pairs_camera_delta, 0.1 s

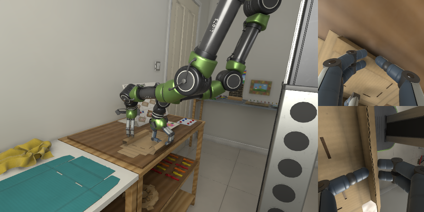R 31 197 910, 32 95 -2, 80 -28 -53, 13, tips 0 -12 126, 12 18 130, -12 18 130. L -150 145 970, -6 97 22, 2 -22 98, 15, tips 0 17 145, 12 -15 146, -12 -16 146. Base. Camera 1195, 6 -97 -22

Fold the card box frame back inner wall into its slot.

R: position x=-3 y=+1 z=+1 rotation rx=-0.2 ry=-0.1 rz=-0.1 grip=-13 thumb thumb_x=+0 thumb_y=-1 thumb_z=+1 index index_x=+0 index_y=-5 index_z=-2 middle middle_x=+0 middle_y=-5 middle_z=-2 | L: position x=+2 y=+11 z=+0 rotation rx=+0.2 ry=+0.1 rz=-0.2 grip=+6 thumb thumb_x=+0 thumb_y=+1 thumb_z=+0 index index_x=+0 index_y=-1 index_z=+0 middle middle_x=+0 middle_y=-11 middle_z=+5 | base forward=+0 left=+0 turn_left=+0.0
